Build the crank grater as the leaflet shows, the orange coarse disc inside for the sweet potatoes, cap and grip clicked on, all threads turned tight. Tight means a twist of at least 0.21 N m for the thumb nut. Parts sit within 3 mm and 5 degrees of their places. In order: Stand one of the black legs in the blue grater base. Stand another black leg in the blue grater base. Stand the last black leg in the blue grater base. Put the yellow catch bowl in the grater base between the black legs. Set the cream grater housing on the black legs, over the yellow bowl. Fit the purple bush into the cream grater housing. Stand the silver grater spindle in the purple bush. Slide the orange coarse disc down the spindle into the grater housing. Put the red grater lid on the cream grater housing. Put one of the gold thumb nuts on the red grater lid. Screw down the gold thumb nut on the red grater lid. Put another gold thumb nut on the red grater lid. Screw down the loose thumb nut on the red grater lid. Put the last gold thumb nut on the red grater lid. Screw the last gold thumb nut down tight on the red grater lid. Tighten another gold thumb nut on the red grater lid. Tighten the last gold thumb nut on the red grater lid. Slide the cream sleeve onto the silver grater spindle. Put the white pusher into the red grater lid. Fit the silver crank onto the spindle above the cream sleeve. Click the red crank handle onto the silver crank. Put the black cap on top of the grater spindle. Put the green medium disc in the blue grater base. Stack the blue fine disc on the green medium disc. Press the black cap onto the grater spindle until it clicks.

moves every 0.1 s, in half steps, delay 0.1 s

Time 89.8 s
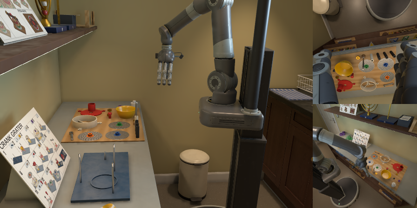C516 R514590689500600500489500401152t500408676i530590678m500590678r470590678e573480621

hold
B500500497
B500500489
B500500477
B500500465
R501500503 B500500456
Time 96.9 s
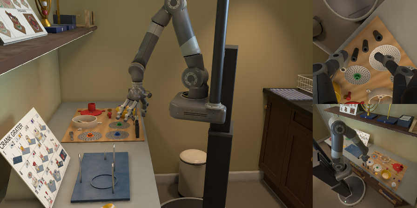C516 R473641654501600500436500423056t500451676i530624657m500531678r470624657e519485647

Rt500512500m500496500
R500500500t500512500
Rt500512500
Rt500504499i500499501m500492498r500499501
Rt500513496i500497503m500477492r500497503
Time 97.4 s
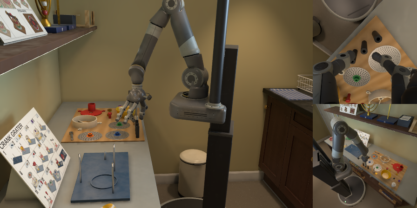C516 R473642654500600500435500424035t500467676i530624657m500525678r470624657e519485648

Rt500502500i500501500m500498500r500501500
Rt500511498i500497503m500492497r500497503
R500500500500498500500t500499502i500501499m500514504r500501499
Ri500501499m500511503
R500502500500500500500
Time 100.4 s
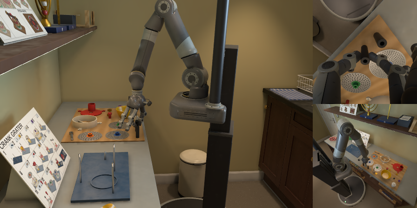C516 R473649654500600500436500423014t500480676i530607670m500517678r470606671e512489650

R500482500i500492505m500488495r500493504
Rt500507498i500494503m500489496r500496502
Rt500506498m500490496
Ri500498501r500498501
Ri500497501m500491497r500498501
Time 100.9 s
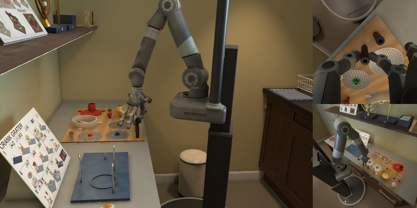C516 R473647654500600500436500423015t500480676i530598675m500518678r470599675e514488649

R500496500t500506498
R501480498
R499460491i500499500r500499500
R497444473
R493436450t500505498m500492497r500499500
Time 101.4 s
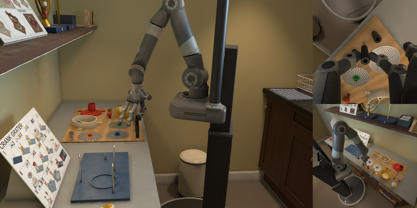C516 R473639652500600500436500424015t500480676i530595676m500518678r470597676e522484645

R488442421r500498500
R486454397i500501500r500499500
R486468386m500491497
R486476380498500499500t500506498m500490496
R489480379i500499500
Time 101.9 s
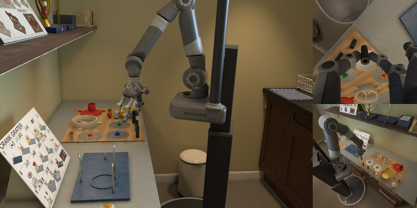C516 R470627627500600501436501424015t500479676i530596676m500518678r470595676e531481637

R491482378r500499500
R490484377497500501500
R490484377t500507498m500489496
R491484378496500501500
R491484378
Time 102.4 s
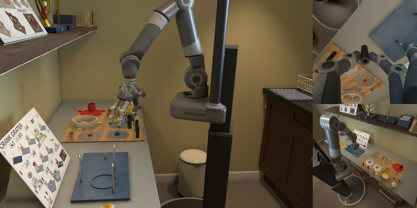C516 R467621589499600500435499424015t500480676i530594676m500517678r470594676e525483629

R491484380
R491482380
R491482380t500506498m500491497
R491484380497500501500
R491482378
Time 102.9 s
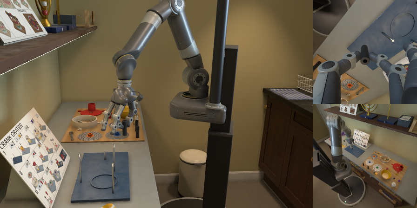C516 R464617556499600499435499424015t500480676i530595676m500518678r470594676e513488619

R491482378497498501500t500505498
R491482380m500492497
R491480380497500501500r500501500
R491478380
R492478382t500506498m500491496
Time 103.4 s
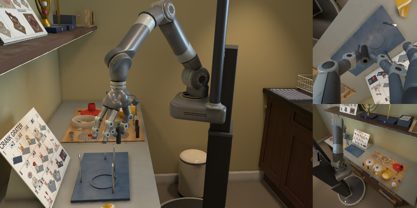C516 R462611521499600499435498424015t500479676i530595676m500518678r470595676e503498601

R492484395m500490496
R494492413497500503500
R496506441t500508497m500488495
R497516467m500487495
R498514487
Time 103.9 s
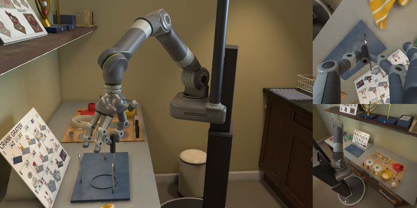C516 R460611500498600498435497424014t500480676i530595676m500517677r470595676e499509587

Rt500509497
Rm500486495
Rr500499501
hold
R500504500
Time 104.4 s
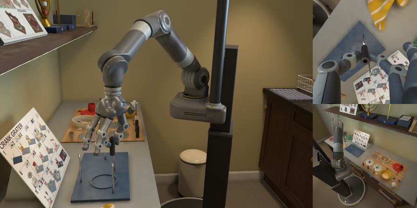C516 R460612500498600497436497424014t500480676i530595676m500517678r470595676e499509587

R500508500
R500516500t500508497m500487495
R499522502
R501524503501500498500
R502522501
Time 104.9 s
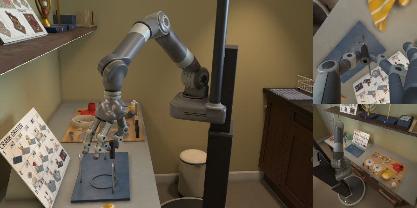C516 R460616500498600498436497424014t500480675i530595676m500517678r470594677e498511586

R502520501
R502516501
R500512500
R500510500
R499508502
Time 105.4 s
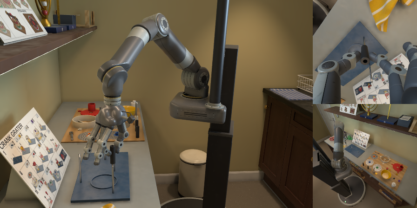C516 R460621500499600498435497424014t500480675i530595676m500517678r470594677e497512585

R499504502
hold
R500500500
hold
hold
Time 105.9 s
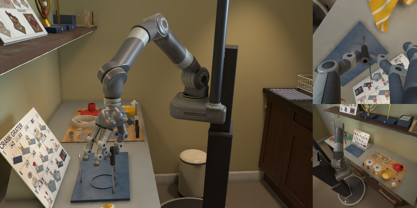C516 R460622500499600498435497424014t500480675i530595676m500517678r470594677e496513585

R500514500
R500532500
R500550500
R500562500
R502568501e480530486
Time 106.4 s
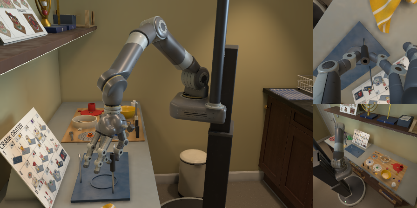C516 R460632500499600498435498424014t500480675i530595676m500517678r470594677e494517582

R502568501e479532488
R500566500
R500562500
R502550501
R502538501
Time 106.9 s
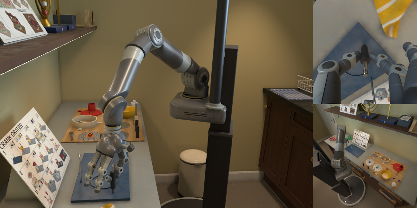C516 R460650500499600498435498424014t500480675i530595676m500517678r470594677e490525579

R500522500
R500510500t500506498m500491497
Rt500502499m500497499
Rt500499500m500501500
Rt500498500m500502500
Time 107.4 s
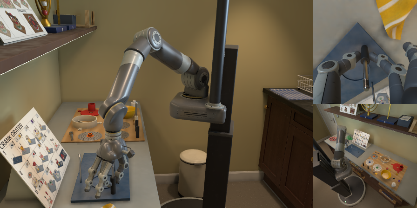C516 R460653500499600498435497424016t500479676i530595676m500519678r470594677e489527578

Rt500497500m500503500
Rt500496500m500504500
Rt500494500i500514493m500505500r500515492
Ri500517491m500504500r500520488
Ri500520488m500503500r500520487
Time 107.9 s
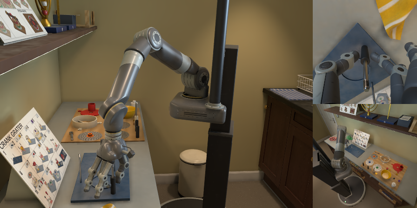C516 R460653500499600498436497424028t500473676i530606671m500524678r470606671e489527578

Ri500517488r500515489
Ri500512491r500510493
Ri500507494r500507495
Ri500504497r500504497
Rr500502498
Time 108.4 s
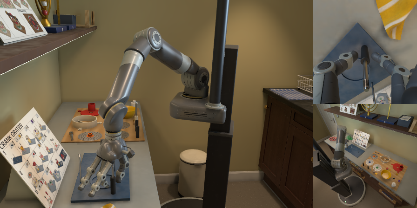C516 R460653500499600498436497424031t500472676i530623658m500526678r470624658e489527578

hold
R499496502
R499480502r500503497
R500460500
R502438501
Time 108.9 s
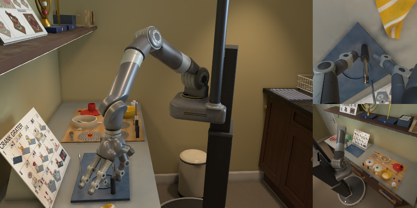C516 R460648500498600497435497424031t500472676i530625657m500526678r470622660e490524579

R502426501
R500418500
R499420502
R500432506
R503448514t500499500m500501500r500504496
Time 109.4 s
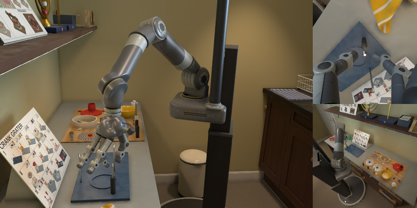C516 R460627501498600497436497424031t500472676i530625657m500526678r470622660e495514585

R505470538
R506490564
R509502591503498499500r500503497
R511508609
R512510617
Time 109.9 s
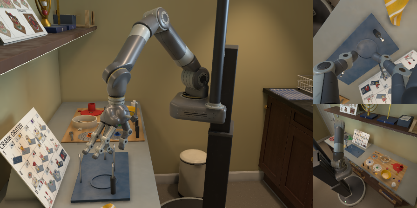C516 R462625520498600498436497423032t500471676i530625657m500527678r470621660e499503598

R516510621
R516510621501498498500r500503497
R514510620
R512512619503500499500
R512512619503500499500r500503497
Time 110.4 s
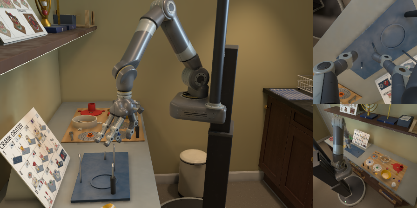C516 R466628554499600498437497422032t500471676i530625657m500527678r470620661e507491616

R512512619503498499500
R512512619r500503497
R512514619r500503497
R512514619503500499500r500503497
R510514619r500507494
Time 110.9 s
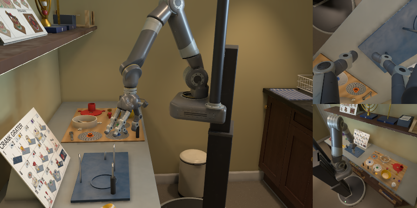C516 R470631587499600498438498422032t500471676i530625657m500527678r470617663e517485629

R510514619503498499500
R511514621r500507493
R511514621r500503497
R510512619503500499500r500502498
R511512617r500503498
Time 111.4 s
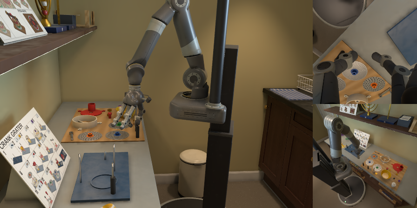C516 R473635621500600499439499421032t500471676i530625657m500527678r470622659e524483638

R508514605r500504496
R508516588503498499500r500502498
R506522560
R504528531
R500518511
